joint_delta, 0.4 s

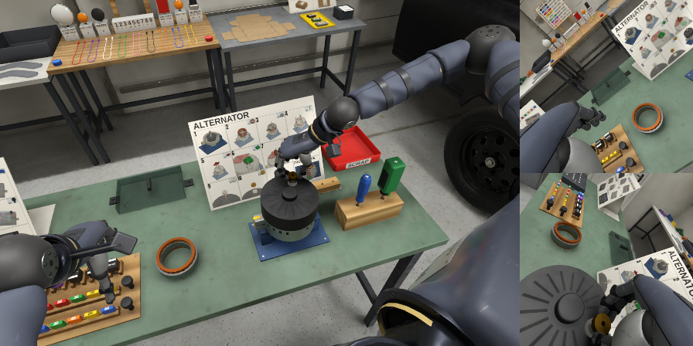R joints 100 38 -116 109 69 -36 36, 524 -63 214, 0 0 -100, 68 73 0, 18, tips 15 29 124, 24 63 125, 6 61 125, -10 43 56, -22 42 51. L joints 102 92 -95 116 90 -60 5, 460 400 323, 0 0 -100, -94 34 0, 96, tips 15 12 123, 21 -106 124, 4 -106 125, -13 -107 122, -28 -104 102. Torso joints 840. Base. Camera 91 310 804, 59 -37 -71, -56 -82 -4

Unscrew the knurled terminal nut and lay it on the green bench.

R524518507519534486476485t502518495i498490497m500492497r499501500l500500500 L500501500501500500500500 B500500500
